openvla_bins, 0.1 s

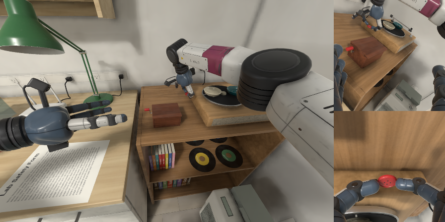R 111 -94 628, 29 60 75, -36 -66 66, 21, tips 0 -23 129, 23 90 138, 0 16 131, -23 91 139. L -147 7 306, 80 -21 57, 60 14 -79, 126, tips 0 76 145, 23 -74 147, 0 -74 147, -23 -74 147. Camera 371, 0 -79 -62

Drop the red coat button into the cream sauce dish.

135 119 118 130 130 134 13 128 128 128 128 128 128 128 128 128 128 128 128 128 128 128 128 128 128 255 128 128 128 128 128 128 128 128 128 128 128 128
